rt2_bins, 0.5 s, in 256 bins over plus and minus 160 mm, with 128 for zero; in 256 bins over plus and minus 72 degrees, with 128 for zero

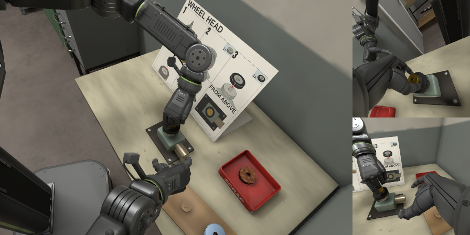R 464 -169 944, 9 70 -71, 99 -13 0, 45, tips 12 -1 105, 13 79 105, 5 36 62, -9 34 55, -18 33 50. L 498 -38 916, -1 0 -100, 70 71 0, 14, tips 16 -21 104, 14 -57 105, 5 -38 53, -8 -36 47, -18 -35 43. Base. Camera 374 -377 1458, 21 53 -82, 96 -25 9

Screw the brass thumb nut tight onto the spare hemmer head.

0 128 128 128 128 128 128 111 128 128 128 128 128 128 128 128 128 128 128 128 128 128 128 128 127 127 129 127 179 200 132 140 131 127 115 132 128 128 128 128 128 128 128 128 128 128 128 128
